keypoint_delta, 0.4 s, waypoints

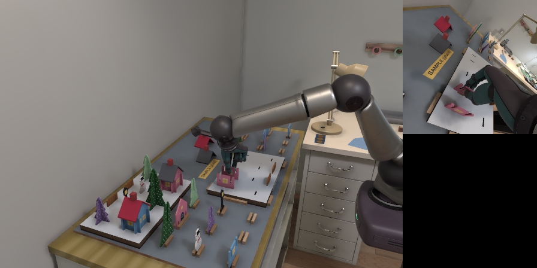R 99 557 991, 2 100 5, 42 -5 91, 0, tips 15 40 124, 23 53 125, 7 54 125, -10 42 56, -22 41 51. Base. Camera 631, 0 39 92, 100 0 0

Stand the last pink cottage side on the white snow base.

R501513501497501495501500503t501515494i498492497m499493497r500500500l501499500
